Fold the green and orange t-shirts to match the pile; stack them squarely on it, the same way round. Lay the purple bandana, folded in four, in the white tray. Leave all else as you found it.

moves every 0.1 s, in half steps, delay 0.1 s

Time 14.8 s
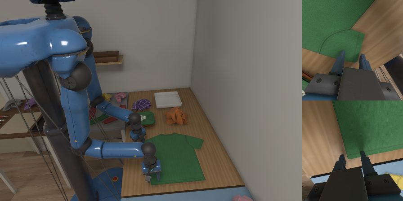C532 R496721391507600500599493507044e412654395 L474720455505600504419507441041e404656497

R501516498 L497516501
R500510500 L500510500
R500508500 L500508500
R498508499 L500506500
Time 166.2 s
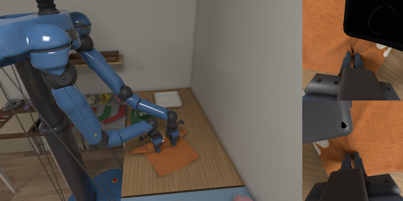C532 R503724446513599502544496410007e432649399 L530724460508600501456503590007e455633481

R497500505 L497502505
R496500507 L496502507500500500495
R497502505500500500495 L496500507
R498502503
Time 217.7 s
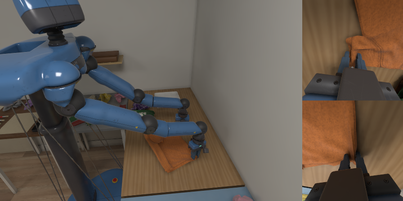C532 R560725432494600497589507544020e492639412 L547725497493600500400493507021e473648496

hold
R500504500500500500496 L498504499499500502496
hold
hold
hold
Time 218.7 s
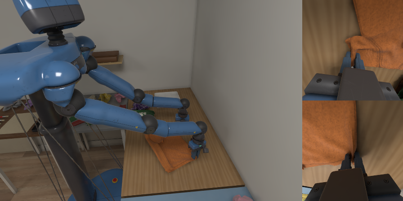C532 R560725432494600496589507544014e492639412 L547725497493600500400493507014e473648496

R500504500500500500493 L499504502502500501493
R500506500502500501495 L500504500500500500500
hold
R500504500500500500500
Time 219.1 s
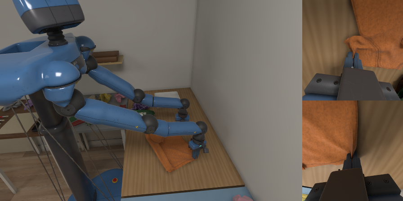C532 R560725432494600497589507544004e493638412 L547725497493600500400493507006e473648496

hold
hold
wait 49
R498502499501500498500 L498496499501492498500
R498498499503500495500 L494486498500486496500
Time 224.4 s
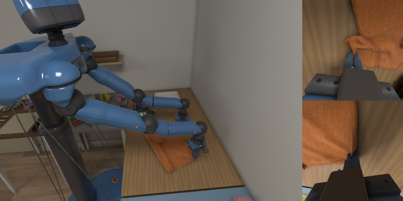C532 R560725432494600497590507544003e491640411 L547725497493600500400493506006e472649496

R496492500503500495500 L490478496502484494500
R492488497503500495500 L487472494502484494500
R492486497502500494500 L484470495500484496500
R493486496502500494500 L483470494500482496500
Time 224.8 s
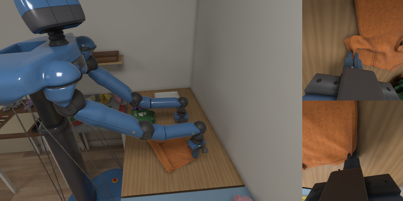C532 R559723432497600499590503544003e486648410 L545721496497600501400497495006e467654496

R492486497503500495500 L481470493500482496500
R490484496503500495500 L478468491500484496500
R492484495503500495500 L474468488502484494500
R490484494503500495500 L471468489502484494500
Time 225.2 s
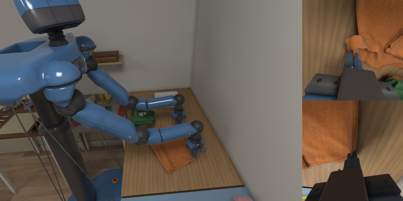C532 R557720431502600501590498544003e479655407 L540713494502600501402502480006e458662495

R487486494503500495500 L467470489500484496500
R487486494502500494500 L466472486500482496500
R485488493502500494500 L465476485500482496500
R485490493503500495500 L462480485500484496500
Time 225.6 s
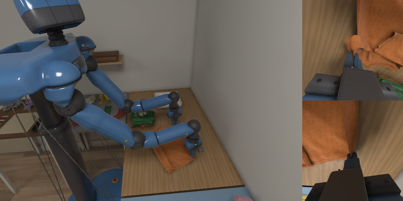C532 R555717430506600503590494544003e475659406 L534707491505600502405506469006e453666494

R484492492503500495500 L459484483500484496500
R484494492503500495500 L459488483502484494500
R484496492503500495500 L459492483502484494500
R484496492502500494500 L459496483500482496500
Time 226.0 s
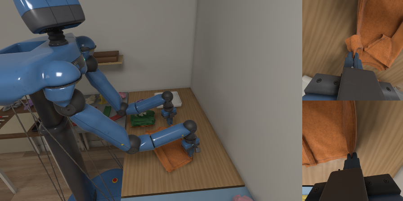C532 R551715428510599505589488544003e468665403 L524703487510599504411511456006e442672492

R484498492502500494500 L459502483500482496500
R485502493503500495500 L460508484500484496500
R485504493503500495500 L462512485500484496500
R487506494503500495500 L465516488500484496500
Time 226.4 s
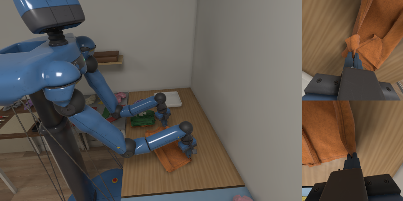C532 R548715426514599507589484543003e462669401 L515704484513599506418515445006e433675491

R489508495503500495500 L468520487500484496500
R489508495502500494500 L470522488502484494500
R489508495502500494500 L473522490502482494500
R490510496503500495500 L476524489500482496500
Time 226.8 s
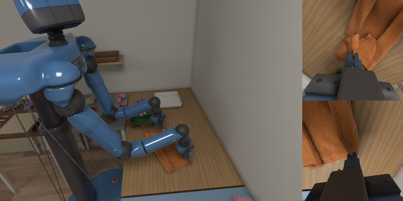C532 R545717425518598509588480543003e457671399 L508708481517598509426518435006e424678491

R493510496503500495500 L482524491500484496500
R493512496503500495500 L484526492502484494500
R495510497503500492500 L486526496502484494500
R495510497503500492500 L488522497499484494500
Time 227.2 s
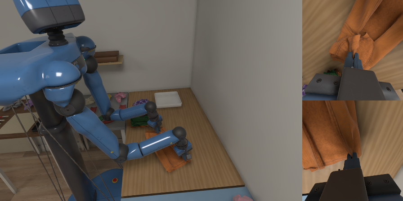C532 R544719424522597511587475543003e453673398 L504714479519597512436522426006e418679492

R496508500503500495500 L490520496499484494500
R496508500503500495500 L493516496502484494500
L497510498502490497500
hold
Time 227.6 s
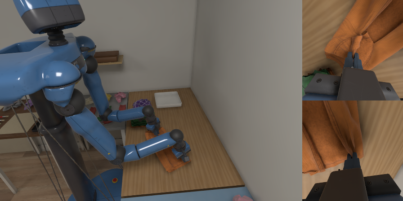C532 R543721424526596513586471542003e450674397 L502718478522597514446524420006e415680492

hold
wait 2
R500500500500500500510 L497498501500500500503
R500500500500500500506
R500498500 L500500500
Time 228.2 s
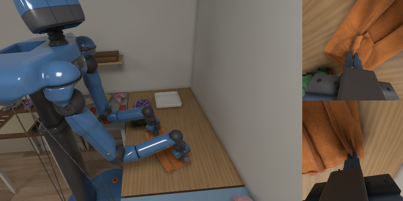C532 R543721424526596513586471542003e450675397 L502718478522596515447525419006e415680492

hold
hold
hold
R500500500500500500509 L500498500500500500508
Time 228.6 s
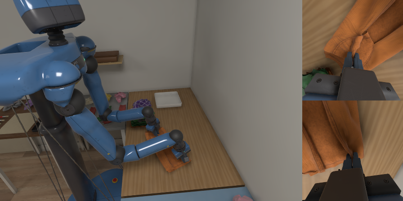C532 R543721424526596513586471542007e450675397 L502718478522596515447525419008e415680492

hold
hold
R500498500
hold
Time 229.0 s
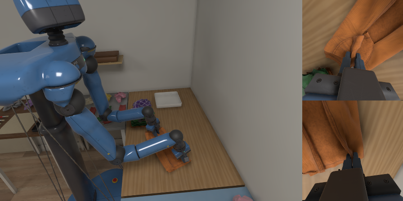C532 R543721424526596513586471542013e450674397 L502718478522596515447525419016e415680492

hold
R500500500500500500508 L498500499500500500508
hold
hold
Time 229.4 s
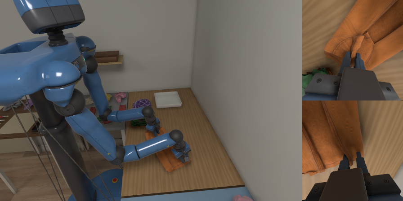C532 R543721424526596513586471542024e450674397 L502718478522596515447525419016e415680492

hold
R498498499497500505500 L500500500496500502500
R498500499493500515500 L500500500490500508500
R498500499490500520503 L500500500485500512503
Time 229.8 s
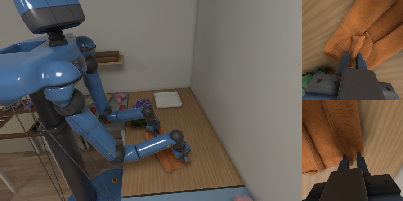C532 R543721424523597511587474543024e453673398 L502718478520597513446522419024e416679492

R500500500489500521500 L500502500483500513500
R500500500491500522500 L500502500484500514500
R500500500491500522500 L500500500485502512500
R498500499489500521500 L498500499485502512503
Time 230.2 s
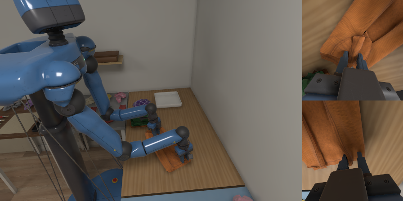C532 R543721424507600504589492544027e463668401 L502719478511599501445507417027e420679493

R497498501490500520500 L499500497484500514500
R497498501492500516500 L499500497486500510500
R497500498 L497502498
R495500497 L493500493
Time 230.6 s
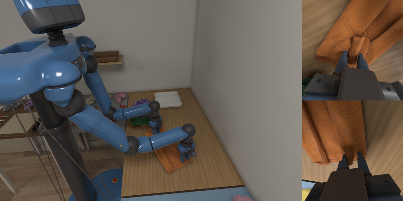C532 R543721424494600497589507544027e469664403 L502719478503600490444493417030e423678493

R492500495 L491500487
R490500494 L489500484
R489500495 L487500483
R489500495 L487500480
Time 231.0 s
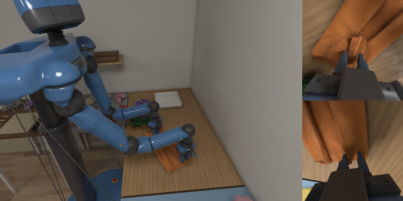C532 R541721423494600497589507544027e468665403 L500719475503600490444494417030e422678493

R485500493 L485502479
R484500492 L485500479
R485500493 L485498479
R485500493 L485500479
